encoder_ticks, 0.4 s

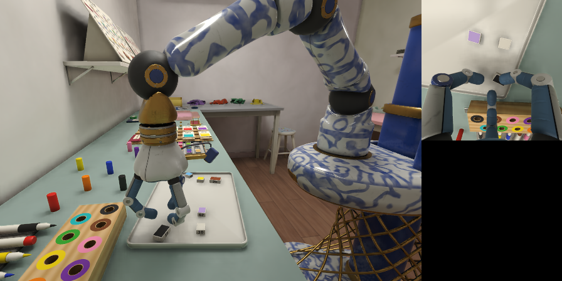R joints -36 51 -15 70 14 61 -50, 575 264 32, -1 0 -100, 36 93 -1, 30, tips 0 -23 133, 20 11 133, -20 12 133. Torso joints 449. Base. Camera 503 592 277, -4 -96 -29, -100 4 0
1643,2632,1875,2843,2204,2742,1483,30,0,-23,133,20,11,133,-20,12,133,449,0,0,2048

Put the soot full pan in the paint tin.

1637,2650,1879,2822,2205,2741,1493,30,0,-23,132,20,11,132,-20,11,132,449,0,0,2048
